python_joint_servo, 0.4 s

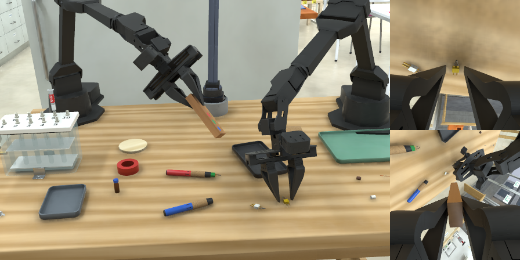R joints 49 21 80 9 27 49, 453 8 200, 46 64 -62, -9 73 68, 15. L joints 38 34 84 -25 52 71, 517 203 16, 37 14 -92, -32 95 1, 28. Camera 1312 124 530, -90 -13 -41, -13 99 -3
right.servo_j([0.860, 0.374, 1.394, 0.154, 0.479, 0.858])
right.gripper.move(0.015)
left.servo_j([0.659, 0.593, 1.468, -0.445, 0.905, 1.231])
left.gripper.move(0.028)

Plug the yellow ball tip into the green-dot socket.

right.gripper.move(0.005)
left.servo_j([0.659, 0.596, 1.465, -0.445, 0.902, 1.232])
left.gripper.move(0.024)
